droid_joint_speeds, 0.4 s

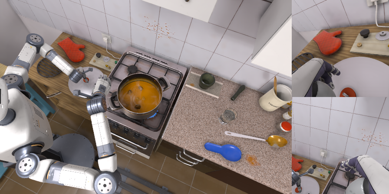R joints 94 41 -73 117 89 -48 49, 459 37 433, -14 53 -84, 75 61 26, 96, tips 15 -12 123, 21 106 124, 4 106 125, -13 107 122, -28 104 102. L joints 72 65 -105 123 40 -100 157, 422 379 79, 17 2 -98, -3 -100 -3, 55, tips 15 1 125, 15 -95 127, 6 -43 74, -10 -40 66, -21 -39 59. Torso joints 664. Base. Camera 427 -516 1326, 24 38 -89, 89 -46 5

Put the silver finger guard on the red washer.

[0.00, 0.00, 0.00, 0.00, 0.00, 0.00, 0.00, 0.00, 0.000, 0.000, 0.000, 0.000, 0.000, 0.000, 0.000, 0.000, 0.000, 0.000, 0.000, 0.000, 0.000, 0.000, 0.000, 0.09, 0.00, -0.06, -0.06, -0.19, 0.04, -0.49, 0.68, 0.000, -0.032, 0.000, 0.000, 0.033, 0.000, 0.000, 0.000, 0.000, 0.000, 0.000, 0.000, 0.000, 0.000, 0.000, 0.000, 0.000, 0.000, 0.000]
